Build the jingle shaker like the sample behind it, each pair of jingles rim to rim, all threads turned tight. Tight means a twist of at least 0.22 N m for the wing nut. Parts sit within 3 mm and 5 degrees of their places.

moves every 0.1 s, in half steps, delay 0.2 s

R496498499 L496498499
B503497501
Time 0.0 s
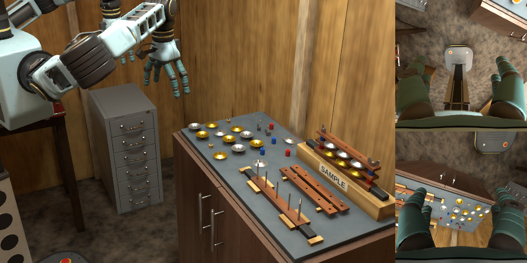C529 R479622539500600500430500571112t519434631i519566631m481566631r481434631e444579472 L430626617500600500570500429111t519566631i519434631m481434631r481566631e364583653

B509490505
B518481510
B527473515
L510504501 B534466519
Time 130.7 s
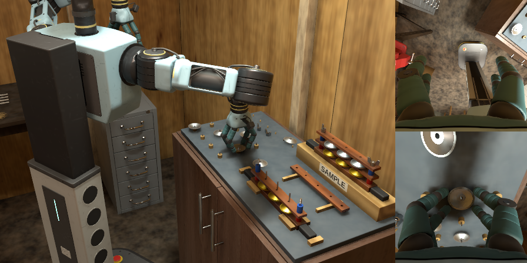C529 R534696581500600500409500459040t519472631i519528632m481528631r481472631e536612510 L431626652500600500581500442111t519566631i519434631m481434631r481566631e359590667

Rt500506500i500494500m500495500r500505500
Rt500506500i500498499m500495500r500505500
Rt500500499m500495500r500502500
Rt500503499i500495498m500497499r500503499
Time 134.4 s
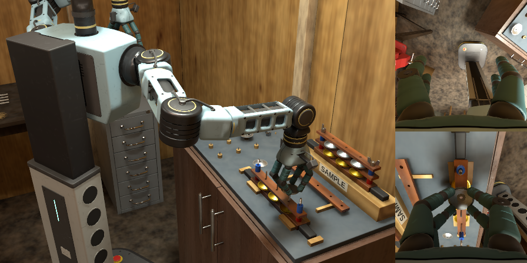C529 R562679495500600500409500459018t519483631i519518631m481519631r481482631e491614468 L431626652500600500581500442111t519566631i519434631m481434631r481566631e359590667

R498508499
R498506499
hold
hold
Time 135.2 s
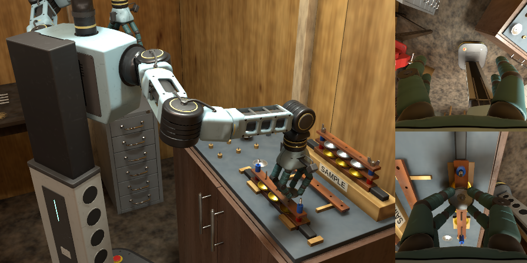C529 R563681495500600500409500459018t519483631i519518631m481519631r481482631e492615468 L431626652500600500581500442111t519566631i519434631m481434631r481566631e359590667

R496526499
hold
hold
R498500501
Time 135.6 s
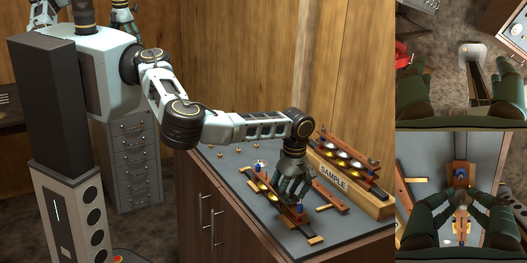C529 R563687495500600500409500459018t519483631i519518631m481519631r481482631e492616469 L432626652500600500581500442111t519566631i519434631m481434631r481566631e359590667

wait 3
Rt499501499i500496498m500497499r500504498
Rt499494500i500504500m500504500r500496500
Rt500490500i500510500m500509500r500491500
Rt500489500i500511500m500510500r500490500
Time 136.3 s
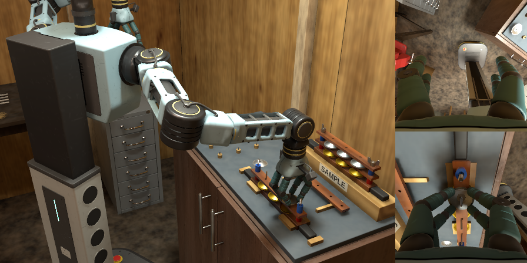C529 R563687495500600500409500459019t519483631i519518631m481519631r481481631e492616469 L431626652500600500581500442111t519566631i519434631m481434631r481566631e359590667

Rt500494500i500508500r500493500
Rm500503500
Ri500501500
R496496499
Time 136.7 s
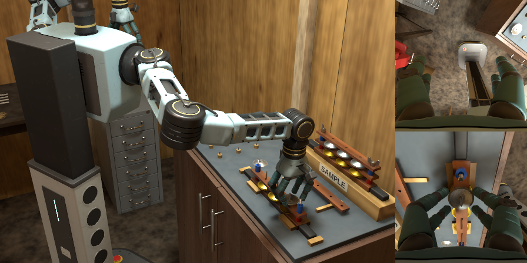C529 R563687495500600500409500459040t519472631i519528631m481528631r481472631e492616469 L431626652500600500581500442111t519566631i519434631m481434631r481566631e359590667

R496482499
R497462503
R493440527
R487430557e510494503
R481448594
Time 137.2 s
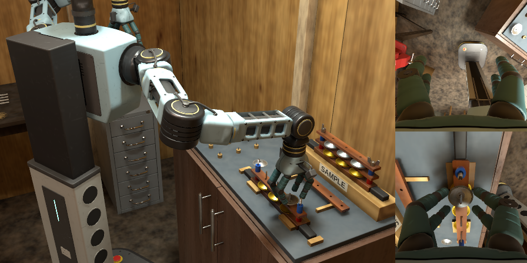C529 R563683495500600500409500459040t519472631i519528631m481528631r481472631e492615468 L432626652500600500581500442111t519566631i519434631m481434631r481566631e359590667

R476476624
R472496639
R471506643e567500530
R471508643e575502538
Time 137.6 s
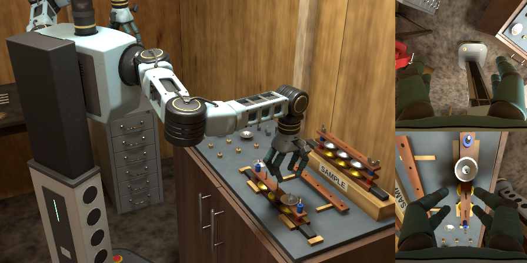C529 R560675509501600500409500459040t519472631i519528631m481528631r481472631e495614469 L431626652500600500581500442111t519566631i519434631m481434631r481566631e359590667

R470506645e582502548
R470506645
R470506645
R472506646
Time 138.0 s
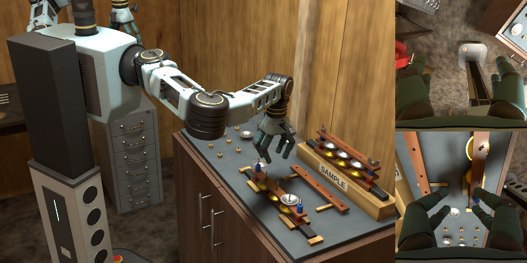C529 R556676535500600499409500459040t519472631i519528631m481528631r481472631e508614476 L432626652500600500581500442111t519566631i519434631m481434631r481566631e359590667

R470506645
R470506645
R470506645
R470506645
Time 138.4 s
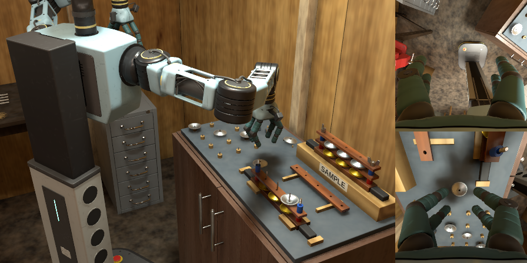C529 R551678561500600499409500459040t519472631i519528631m481528631r481472631e525611490 L431626652500600500581500442111t519566631i519434631m481434631r481566631e359590667

R470508645e549486635
R472520637e537490636
R474532623e524496630
R482542586e513504594
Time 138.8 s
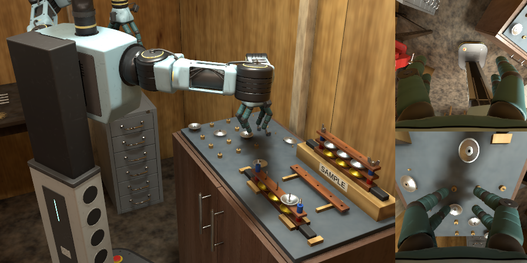C529 R546679590500600499409500459040t519472631i519528631m481528631r481472631e539608519 L431626652500600500581500442111t519566631i519434631m481434631r481566631e359590667

R489542549
R495528517
R499514504
hold
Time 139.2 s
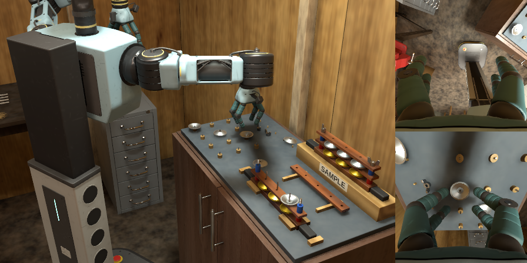C529 R543686604500600499409500459040t518472631i519528631m481528631r481472631e540609531 L431626653500600500581500442111t519566631i519434631m481434631r481566631e359590667

hold
hold
hold
hold
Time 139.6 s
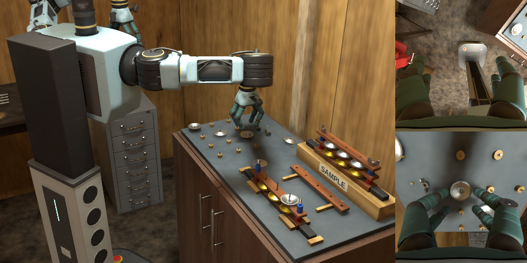C529 R543688604500600500409500459040t518472631i519528631m481528631r481472631e540609532 L431626652500600500581500442111t519566631i519434631m481434631r481566631e359590667

R499516498
R499534498
R498546499
R498544499
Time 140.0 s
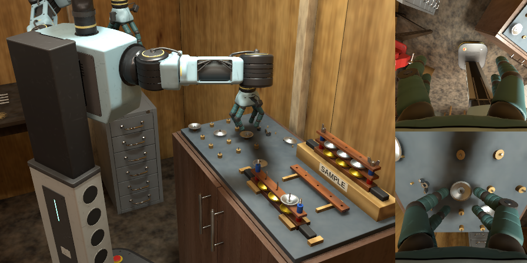C529 R543690604500600500409500459040t518472631i519528631m481528631r481472631e540610532 L431626652500600500581500442111t519566631i519434631m481434631r481566631e359590667

R498528499
hold
hold
hold
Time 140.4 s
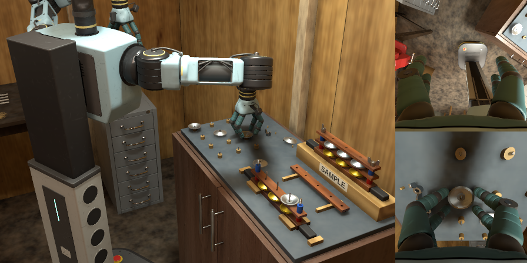C529 R543696605500600500409500459040t519472631i519528631m481528631r481472631e540612534 L431626653500600500581500442111t519566631i519434631m481434631r481566631e359590667

hold
Rt500504500i500495500m500496500r500505500
hold
Rt500504500m500496500
Rt500504500i500496500m500496500r500505500
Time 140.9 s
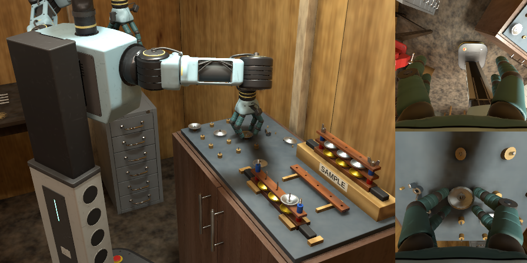C529 R543696605500600500409500459036t519474631i519526631m481527631r481474631e540612534 L431626652500600500581500442111t519566631i519434631m481434631r481566631e359590667

Rt500504500i500496500m500496500r500504500
Rt500504500i500496500m500496500r500504500
Rt500504500i500496500m500496500r500504500
Rt500504500i500496500m500496500r500504500
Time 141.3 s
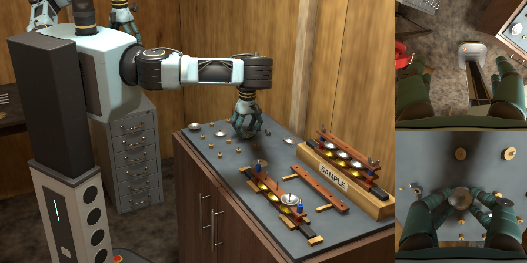C529 R543696605500600500409500459027t519479631i519521631m481522631r481479631e540612534 L431626652500600500581500442111t519566631i519434631m481434631r481566631e359590667

R499500498t500504500i500496500r500504500
Rt500504500i500496500m500496500r500504500
Rt500499500i500501500m500501500r500505500
Rt500503499i500495499m500496499r500504499
Rt500506498i500490497m500491498r500509497
Rt500509497i500486495m500486496r500513495
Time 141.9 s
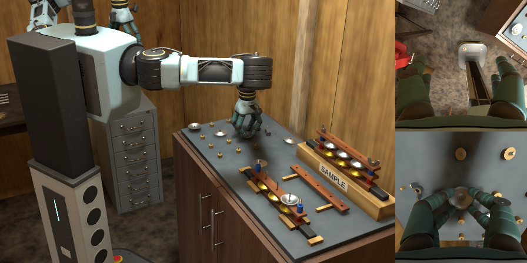C529 R543696605500600500409500459021t519482631i519519631m481519631r481483632e540612534 L431626652500600500581500442111t519566631i519434631m481434631r481566631e359590667

R499498498
R498482499m500487495r500513495
R499458498
R501420490
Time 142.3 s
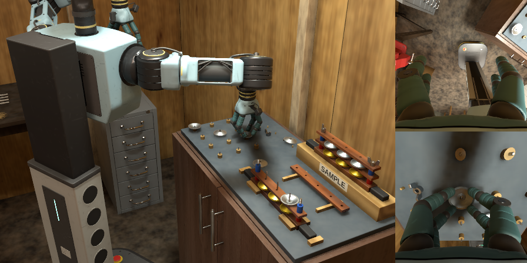C529 R543695604500600500409500459020t519483631i519519631m481518631r481483631e540612533 L431626653500600500581500442111t519566631i519434631m481434631r481566631e359590667

R501392473
R507394436
R512416398
R518450368
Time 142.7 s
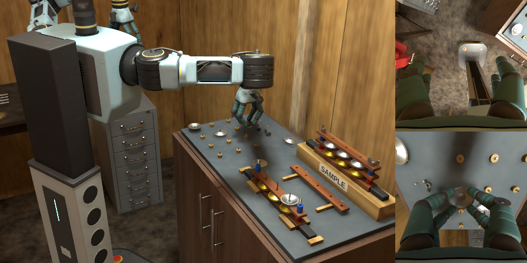C529 R544682602501600500409501459020t519483631i519519631m481518631r481483631e540609529 L431626653500600500581500442111t519566631i519434631m481434631r481566631e359590667

R518478352
R520492346
R520496344
R518498344e411526382
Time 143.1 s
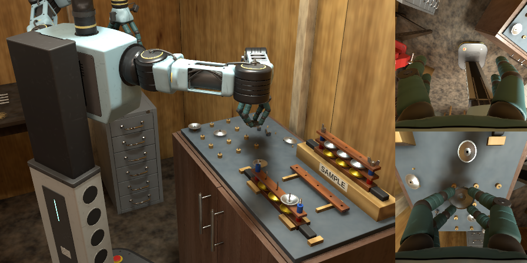C529 R547673579501600501409501459020t519483631i519519631m481518631r481483631e535608507 L431626652500600500581500442111t519566631i519434631m481434631r481566631e359590667

R518498344e404526394
R518498345e400528410
R518498344e395522421
R518498344e399514436
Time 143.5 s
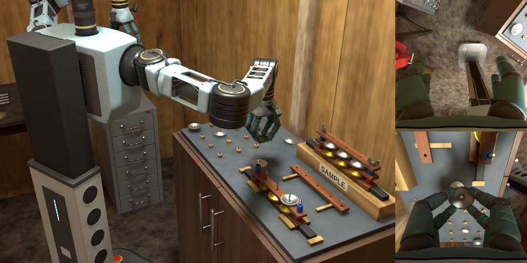C529 R551673552500600501409501459020t519483631i519519631m481518631r481483631e519613484 L431626652500600500581500442111t519566631i519434631m481434631r481566631e359590667

R518498345e405512450
R518502352
R516508368
R510522406
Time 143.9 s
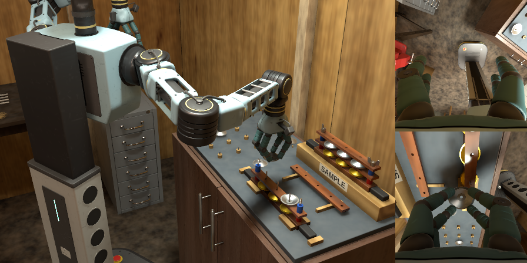C529 R555673521500600501409500459020t519483631i519519631m481518631r481483631e497616470 L431626652500600500581500442111t519566631i519434631m481434631r481566631e359590667

R504534447
R500528477
hold
hold
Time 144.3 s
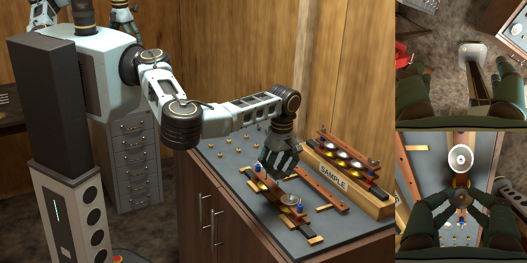C529 R556677509500600501409500459020t519483631i519519631m481518631r481483631e492616468 L431626652500600500581500442111t519566631i519434631m481434631r481566631e359590667

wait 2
R498502499
R498506499
R498510499e503508503
R498510501
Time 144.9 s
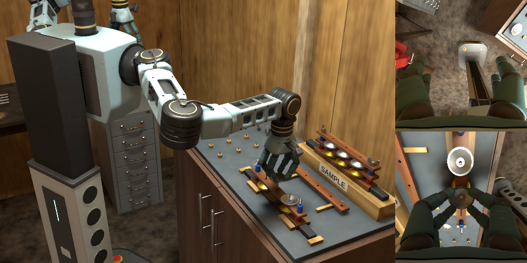C529 R556678509500600500409500459020t519483631i519519631m481518631r481483631e492616468 L431626652500600500581500442111t519566631i519434631m481434631r481566631e359590667

R498510501
R498508499
R498504499
hold
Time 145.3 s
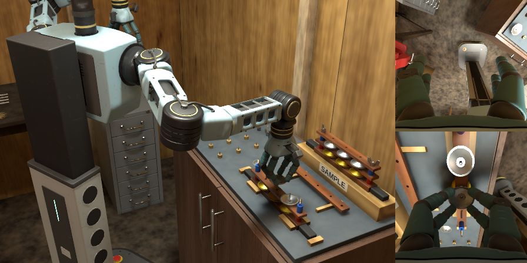C529 R556680509500600500409500459020t519483631i519519631m481518631r481483631e492617468 L431626652500600500581500442111t519566631i519434631m481434631r481566631e359590667

hold
hold
R498514499
R498526499
R499532498
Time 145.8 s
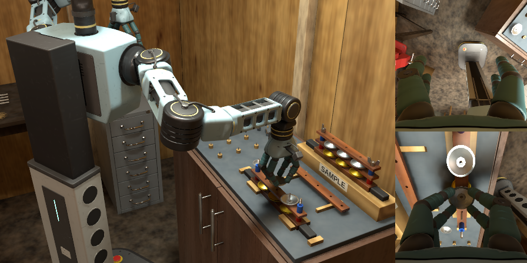C529 R557681509500600500409500459020t519483631i519519631m481518631r481483631e492617469 L431626652500600500581500442111t519566631i519434631m481434631r481566631e359590667

R497526497
R496516499
hold
hold
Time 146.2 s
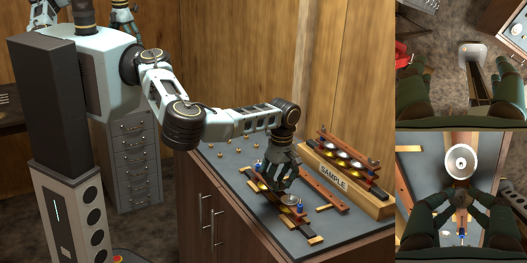C529 R557686509500600500409500459020t519483631i519519631m481518631r481483631e493617469 L432626652500600500581500442111t519566631i519434631m481434631r481566631e359590667

hold
Rm500488495
Rt499504498i500492497m500493497r500507497
Rt499495500i500502499m500502499r500497499
Rt500490500i500509500m500509500r500490500
Rt500489500i500510500m500510500r500489500
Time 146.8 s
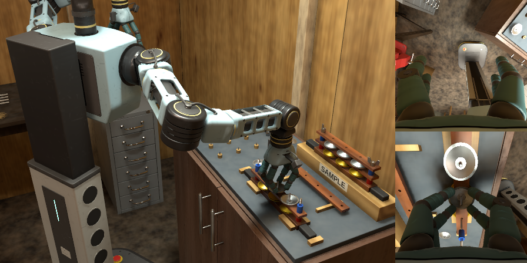C529 R556687509500600500409500459020t519482631i519519631m481519631r481482631e493617469 L431626652500600500581500442111t519566631i519434631m481434631r481566631e359590667

hold
Rt500497500r500496500
hold
R498496499
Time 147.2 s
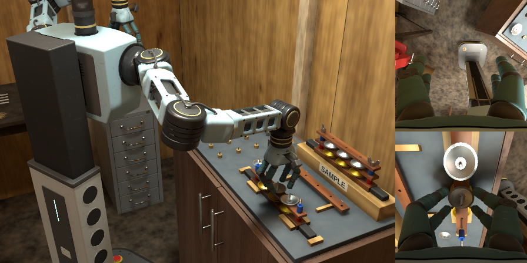C529 R556687509500600500409500459039t519472631i519527631m481527631r481472631e493617469 L431626652500600500581500442111t519566631i519434631m481434631r481566631e359590667

R498480499e496504499
R495462503e494502498
R483440526e498498499
R467430555e504496501
R450448590e515498504
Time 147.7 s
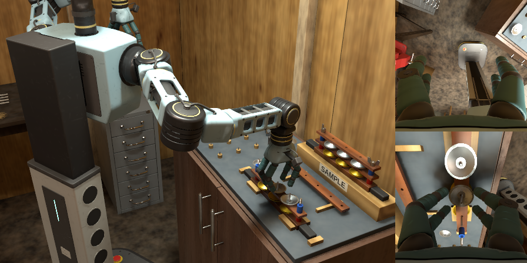C529 R556684509500600500409500459041t519471631i519528631m481528631r481472631e492617469 L432626652500600500581500442111t519566631i519434631m481434631r481566631e359590667

R437476616e534496511
R429498628e553496520
R426506634e567496528
R424508633e581496540
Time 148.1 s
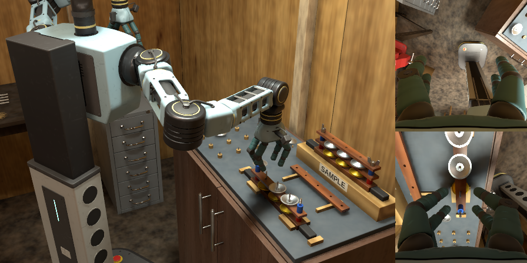C529 R549675523501600500409501459041t519471631i519528631m481528631r481472631e494617469 L431626652500600500581500442111t519566631i519434631m481434631r481566631e359590667

R424506633e595492556
R424506633e605486571
R424506633
R424506633
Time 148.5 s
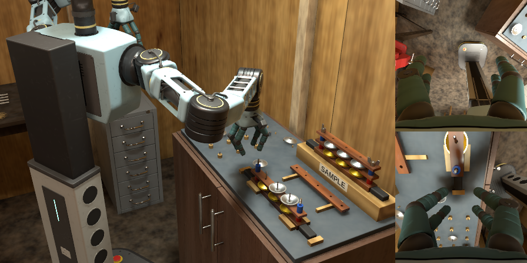C529 R537676546501600499409500459041t519471631i519528631m481528631r481472631e508616476 L431626652500600500581500442111t519566631i519434631m481434631r481566631e359590667

R424506633
R424506633
R424506633
R424506633e553468675
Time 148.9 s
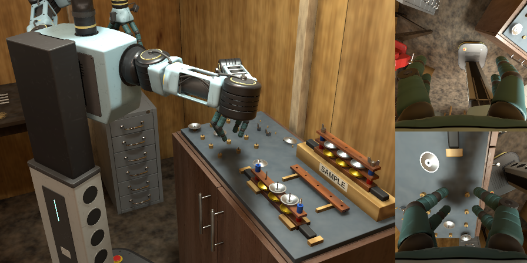C529 R524677570501600499409500459041t519471631i519528631m481528631r481472631e529611495 L431626652500600500581500442111t519566631i519434631m481434631r481566631e359590667

R421506634
R423506635
R424508633
R428520626
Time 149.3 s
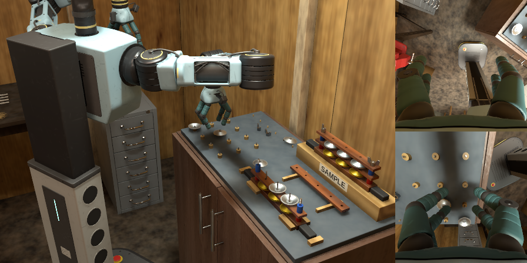C529 R510679597501600499409500459041t519471631i519528631m481528631r481472631e540605534 L431626652500600500581500442111t519566631i519434631m481434631r481566631e359590667

R433530615
R452540582e471516596
R471542546
R487532517
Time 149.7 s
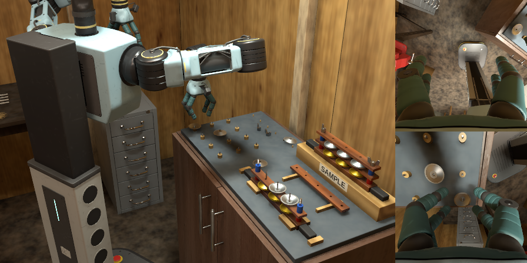C529 R499682617501600498409500459041t519471631i519528631m481528631r481472631e537606554 L431626653500600500581500442111t519566631i519434631m481434631r481566631e359590667

hold
hold
hold
hold
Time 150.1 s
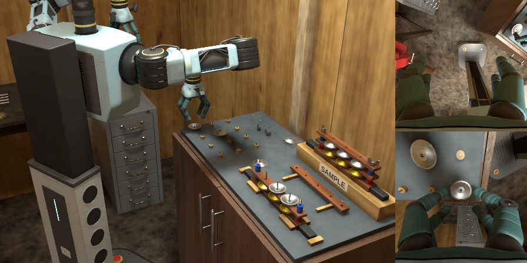C529 R496687623500600499409500459041t519471631i519528631m481528631r481472631e534608562 L431626653500600500581500442111t519566631i519434631m481434631r481566631e359590667

hold
hold
R501500498
hold
hold
R501498498
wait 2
R499518496
R499536496
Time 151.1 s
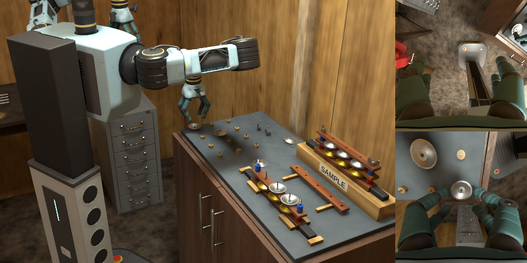C529 R496688623500600500409500459041t519471631i519528631m481528631r481472631e534608561 L431626653500600500581500442111t519566631i519434631m481434631r481566631e359590667

R501546498
R501542498
R499528498
hold
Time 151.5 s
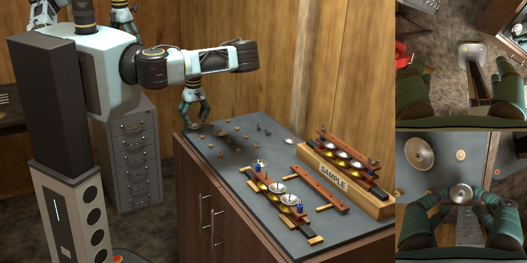C529 R496693623500600500409500459041t519471631i519528631m481528631r481472631e534611562 L431626653500600500581500442111t519566631i519434631m481434631r481566631e359590667

hold
hold
R501500498t500505500i500495500m500496500r500505500
hold
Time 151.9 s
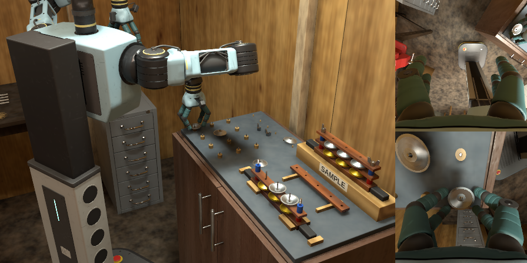C529 R496696623500600500409500459041t519471631i519528631m481528631r481472631e534613563 L431626653500600500581500442111t519566631i519434631m481434631r481566631e359590667

Rm500496500r500505500
Rt500504500i500496500m500496500r500505500
Rt500504500i500496500m500496500r500505500
Rt500504500i500496500m500496500r500505500
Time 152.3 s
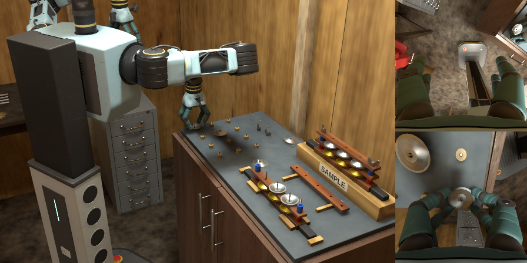C529 R496696623500600500409500459031t519476631i519524631m481525631r481477631e534613563 L431626653500600500581500442111t519566631i519434631m481434631r481566631e359590667

Rt500504500i500496500m500496500r500499500
Rt500504500i500495500m500496500r500499500
Rt500504500m500496500
Rt500505500i500495500m500501500
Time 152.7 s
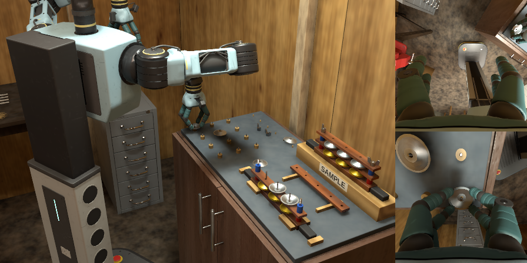C529 R496696623500600500409500459024t519481631i519521631m481521631r481479631e534613563 L431626653500600500581500442111t519566631i519434631m481434631r481566631e359590667

Rt499500500i500495500m500501500
Rt500501500i500498500m500499500r500502500
Rt500504498i500493497m500493498r500507498
Rt500508497i500489495m500488496r500512496
